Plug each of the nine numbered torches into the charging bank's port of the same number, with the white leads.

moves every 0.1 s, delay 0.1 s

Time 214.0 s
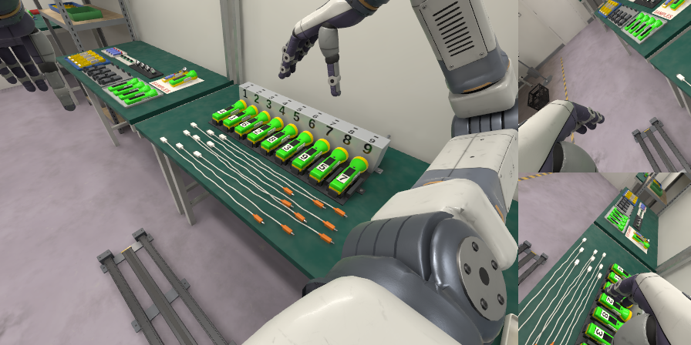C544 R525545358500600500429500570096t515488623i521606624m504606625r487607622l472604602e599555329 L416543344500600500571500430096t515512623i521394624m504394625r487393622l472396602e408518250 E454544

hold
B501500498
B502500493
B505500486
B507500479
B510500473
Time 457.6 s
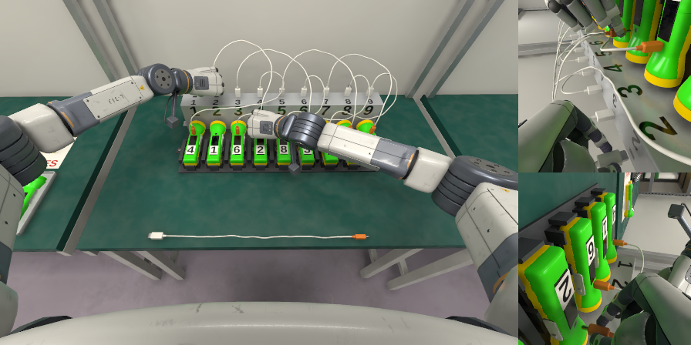C555 R503629382499559580400498500001t515535624i516558626m507545563r490543556l478542551e595589300 L467615410502559581400501502006t516468624i516441625m506455562r490457556l478458551e400569306 E500555

R500507500e497511494 L500504501499499499500
R500505501e497511495 L499503502495499498500
R501504501500500501500 L499503502493499498500
R501504501499500501500 L499503501500500499500t502491498i502510497
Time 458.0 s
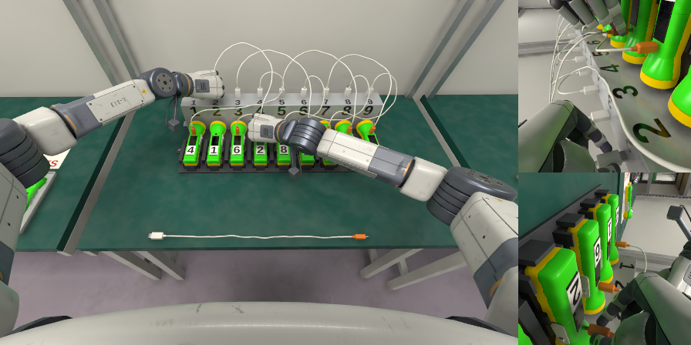C555 R503631382498558581400496500001t515535624i516558626m507545563r490543556l478542551e594593298 L467617410502561580400502501006t515468624i516441625m506455562r490457556l478458551e400570306 E500555

R501504501e498506496 L500505498508500500500t502489497i502512496
R501504501499501501500t501509497i501490496 L500505498506500500500t502488496i502514495
Rt502511497i502488496 L499503500500500500500t503486496i503515494
Rt502513496i502487495 L500502502497500500500t503484495i503517493
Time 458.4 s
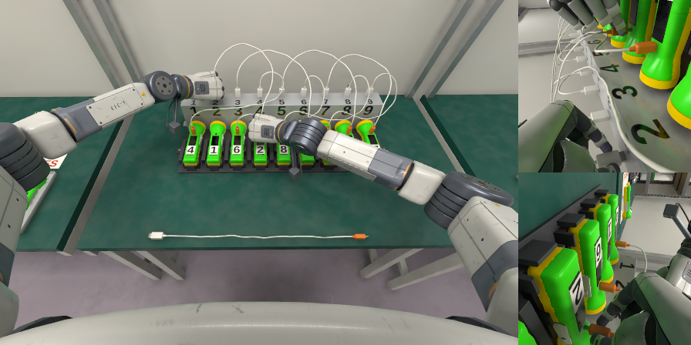C555 R503632382497559581400495500001t515535624i516558625m507545563r490543556l478542551e594595297 L467617410503557582400503501005t515468624i516441625m506455562r490457556l478458551e400572305 E500555

Rt503514495i503485494 Lt503483495
Rt503516494i503483493
hold
Ri503483493
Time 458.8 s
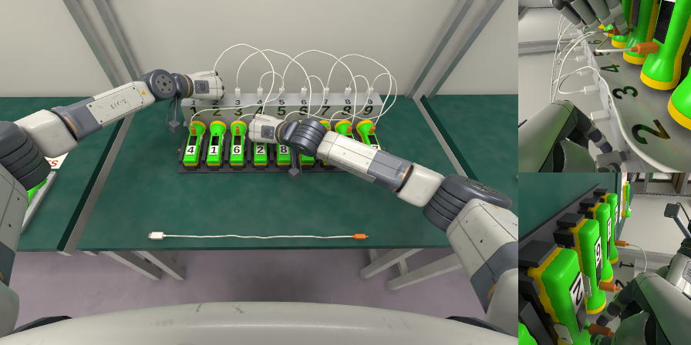C555 R503632382497559581400494500000t515536624i516557625m507545563r490543556l478542551e594596296 L467617410503559581400503501005t516468624i516442625m506455562r490457556l478458551e400571306 E500555

Rt503516494
hold
R500503502498500500500 L499503502497499500500
R501504503495500500500 L499504504493498499500
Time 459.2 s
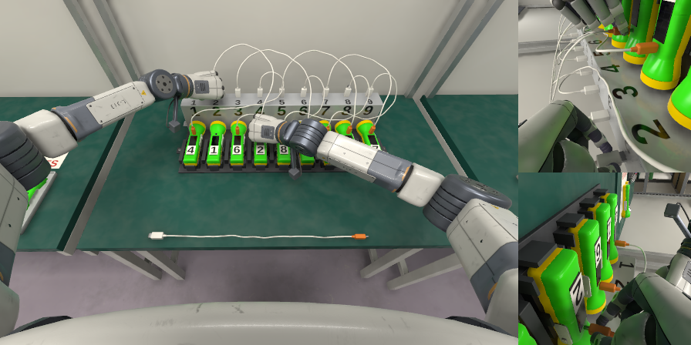C555 R503632382497559581400494500000t515536624i517557625m507545563r490543556l478542551e594596296 L467617410503559581400503501005t516468624i516442625m506455562r490457556l478458551e400571306 E500555

R501505504493500500500 L500505505489497498500
R502506504493500500500 L500506505487497498500
R502507503 L499508503494498499500
R502508502499500500500 L499509500505499500500
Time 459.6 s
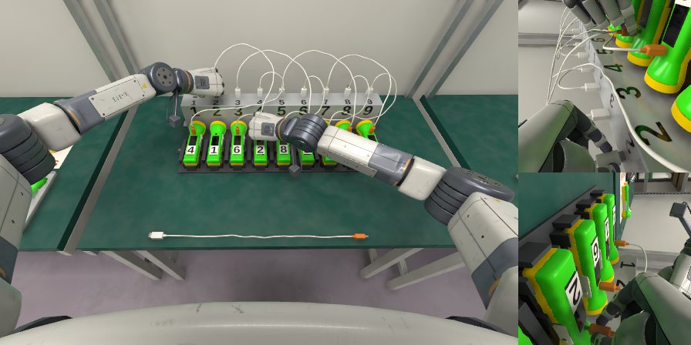C555 R503632383496564577400493500000t515536623i517558625m507545563r490543556l478542551e594593299 L467617411501568573400506497005t515468624i516441625m506455562r490457556l478458551e403569308 E500555

R501508500504500500500
R501508499507500500500e499520487 L499508501498500500500
Re498518488 L499506505489500500500t505484495
R502507502500500500500 L499505507485500500500
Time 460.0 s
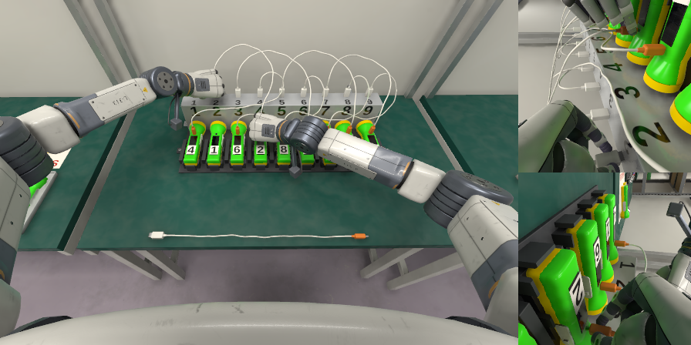C555 R503633383495560580400493500000t515537623i517558625m507545563r490543556l478542551e594596297 L467617411501565576400506496004t515467624i516441625m506455562r490457556l478458551e402570308 E500555

L499506504492500500500
R501506503498500499500 L499508501503500500500
L499509498511500501500
L499509497514500501500
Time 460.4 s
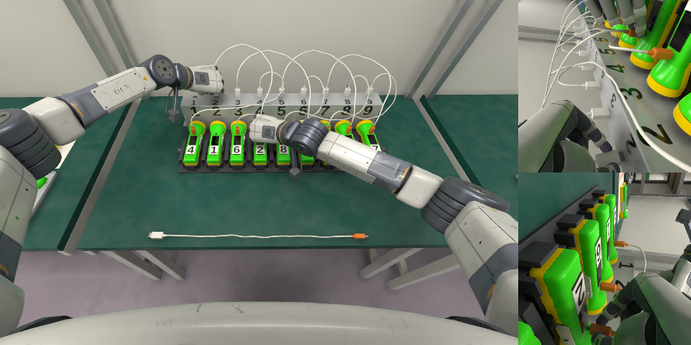C555 R503633383495560580400492500000t515537623i517558625m507545563r490543556l478542551e593597296 L467617412501571570400506496005t515467624i516441625m506455562r490457556l478458551e404569309 E500555

Rt505515495i502482493 L500509497510500501500
L500508499503500501500
hold
L499506502
